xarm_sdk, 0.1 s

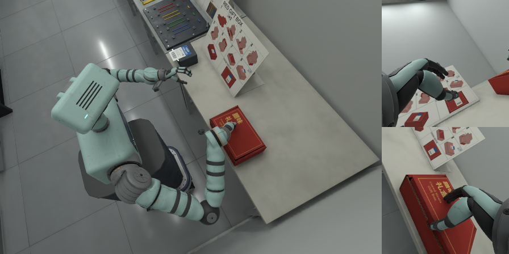R 490 -155 946, 2 1 -100, 91 42 2, 63, tips 13 2 105, 18 78 106, 3 78 105. L 448 185 987, 67 -60 -44, -53 3 -85, 44, tips 13 -11 105, 18 -68 105, 3 -68 106. Base. Camera 281 -440 1859, 7 39 -92, 90 -42 -11
right.set_servo_cartesian([489.7, -155.2, 946.0, 178.8, 0.0, 115.0])
right.set_gripper_position(670)
right.move_thumb(12.9, 1.8, 105.0)
right.move_index(18.1, 77.9, 105.9)
right.move_middle(3.3, 77.9, 105.0)
left.set_servo_cartesian([448.4, 184.8, 987.4, -117.6, -17.2, -122.9])
left.set_gripper_position(469)
left.move_thumb(12.6, -11.0, 104.9)
left.move_index(17.5, -67.9, 105.1)
left.move_middle(3.1, -68.2, 105.5)
base.move(0.0, 0.0, 0.0)

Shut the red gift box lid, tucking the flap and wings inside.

right.set_servo_cartesian([490.2, -155.3, 944.5, 179.0, 0.0, 115.1])
right.set_gripper_position(511)
right.move_thumb(10.9, 4.1, 104.9)
right.move_index(18.1, 75.1, 106.2)
right.move_middle(3.4, 76.4, 105.5)
left.set_servo_cartesian([436.6, 239.5, 991.6, -118.6, -14.9, -118.2])
left.move_thumb(12.6, -10.2, 104.4)
left.move_middle(3.2, -68.5, 105.4)
base.move(0.0, -0.1, 0.0)
